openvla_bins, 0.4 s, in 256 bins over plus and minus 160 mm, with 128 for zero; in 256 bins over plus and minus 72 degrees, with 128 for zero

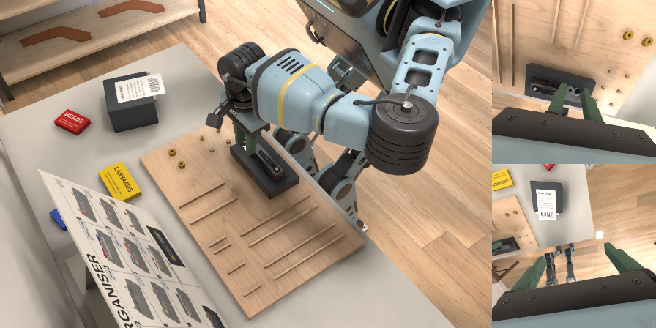R -219 -461 1051, 3 63 78, -55 -64 54, 110. L -1 -45 1030, 2 64 77, -59 -62 53, 29. Base. Camera 860, -3 -63 -78

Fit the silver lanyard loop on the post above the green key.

128 128 128 128 128 128 255 134 108 145 128 128 128 63 128 128 128
